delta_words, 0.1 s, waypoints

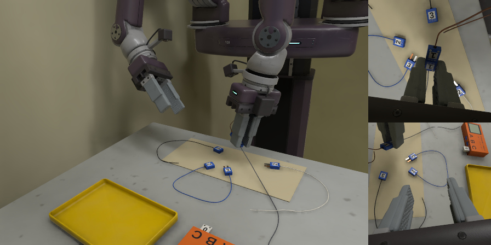R -43 221 591, 46 65 -61, -46 -41 -79, 50. L 107 295 551, -24 97 0, 90 23 36, 15. Camera 356, -2 41 91, 100 6 0

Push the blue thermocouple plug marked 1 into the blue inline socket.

R up 1 tipright 1 L left 1 down 8 away 3 tipnear 9 cw 1 tipright 10 close 15
